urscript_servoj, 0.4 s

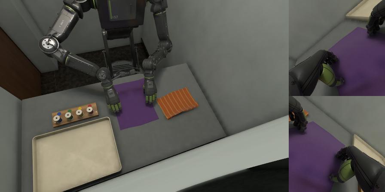R joints 71 40 -96 98 -147 50 -106, 551 -130 802, 7 9 -99, 99 13 8, 60, tips 15 9 124, 21 84 126, 4 84 125, -12 85 122, -28 87 109. L joints 31 13 -40 97 6 -78 42, 539 61 804, 7 -7 -100, -100 2 -7, 60, tips 14 -10 124, 21 -84 125, 4 -84 125, -13 -85 121, -28 -87 109. Torso joints 401. Base. Camera 951 -136 1703, -42 19 -89, 25 97 9
servoj([1.2387, 0.7018, -1.6791, 1.7022, -2.5715, 0.8791, -1.8538]) # right
rq_move(96) # right
set_thumb([0.015, 0.009, 0.124]) # right
set_index([0.021, 0.084, 0.126]) # right
set_middle([0.004, 0.084, 0.125]) # right
set_ring([-0.012, 0.085, 0.122]) # right
set_little([-0.028, 0.087, 0.109]) # right
servoj([0.5414, 0.2328, -0.7037, 1.6918, 0.1110, -1.3616, 0.7377]) # left
rq_move(96) # left
set_thumb([0.014, -0.010, 0.124]) # left
set_index([0.021, -0.084, 0.125]) # left
set_middle([0.004, -0.084, 0.125]) # left
set_ring([-0.013, -0.085, 0.121]) # left
set_little([-0.028, -0.087, 0.109]) # left
set_torso([0.401])
set_base([0.000, 0.000, 0.0000])

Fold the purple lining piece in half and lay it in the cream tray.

servoj([1.2381, 0.6967, -1.6785, 1.6997, -2.5726, 0.8819, -1.8519]) # right
rq_move(97) # right
set_little([-0.028, 0.086, 0.109]) # right
servoj([0.5406, 0.2362, -0.7006, 1.6915, 0.1139, -1.3588, 0.7350]) # left
set_middle([0.004, -0.085, 0.125]) # left
set_base([0.000, 0.000, 0.0004])
